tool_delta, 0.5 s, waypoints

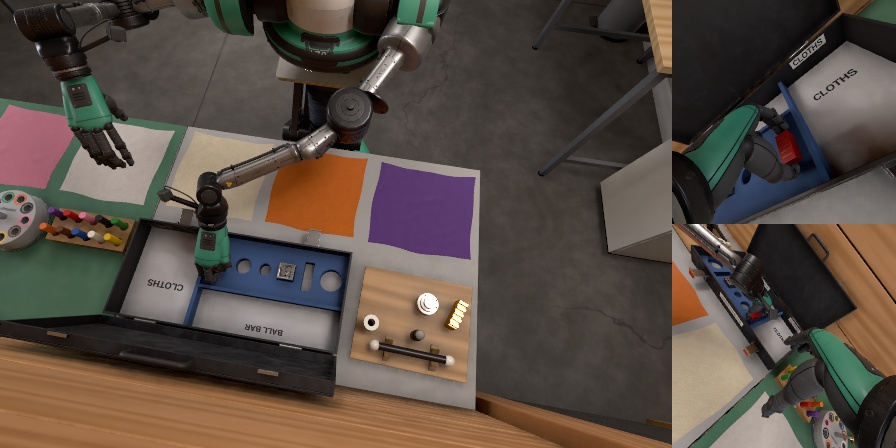R -444 627 425, 0 100 0, 27 0 -96, 96, tips 15 -12 123, 21 106 124, 4 106 125, -13 107 122, -28 104 102. L -285 834 211, 0 100 -1, 16 1 99, 58, tips 15 -10 124, 24 -83 125, 7 -83 125, -10 -41 65, -21 -39 59. Base. Camera 1687, 1 94 35, 100 -1 0

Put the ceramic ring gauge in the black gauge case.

R500500500 L467493444500499502498t501499500i500501500m499501500r500500501l500500501 B500500500
